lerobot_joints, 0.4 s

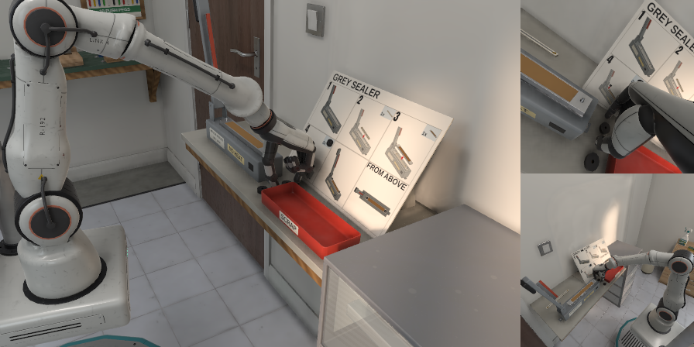R joints -11 4 118 -3 23 -9, 615 133 23, 1 1 -100, 98 20 1, 27, tips 21 33 176, 22 100 178, 9 62 105, -14 57 93, -30 56 83. Torso joints 349. Base. Camera 255 -848 592, 25 85 -47, 96 -28 0
{"j1.pos": -10.7, "j2.pos": 4.3, "j3.pos": 117.9, "j4.pos": -2.5, "j5.pos": 23.5, "j6.pos": -9.4, "grip.pos": 20, "thumb_x.pos": 21.0, "thumb_y.pos": 32.9, "thumb_z.pos": 176.5, "index_x.pos": 21.5, "index_y.pos": 100.2, "index_z.pos": 178.3, "middle_x.pos": 9.0, "middle_y.pos": 61.8, "middle_z.pos": 105.1, "ring_x.pos": -13.8, "ring_y.pos": 56.8, "ring_z.pos": 93.5, "little_x.pos": -30.4, "little_y.pos": 56.5, "little_z.pos": 83.2, "t1.pos": 348.7, "forward.pos": 0.0, "left.pos": 0.0, "turn_left.pos": 0.0}

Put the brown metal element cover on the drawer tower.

{"j1.pos": -10.9, "j2.pos": 0.7, "j3.pos": 113.6, "j4.pos": -6.0, "j5.pos": 32.6, "j6.pos": -10.5, "grip.pos": 20, "thumb_x.pos": 21.2, "thumb_y.pos": 32.9, "thumb_z.pos": 176.5, "index_x.pos": 21.3, "index_y.pos": 99.6, "index_z.pos": 178.2, "middle_x.pos": 8.9, "middle_y.pos": 62.1, "middle_z.pos": 105.4, "ring_x.pos": -13.8, "ring_y.pos": 57.0, "ring_z.pos": 92.8, "little_x.pos": -29.9, "little_y.pos": 55.5, "little_z.pos": 84.1, "t1.pos": 348.6, "forward.pos": 0.0, "left.pos": 0.0, "turn_left.pos": 0.0}
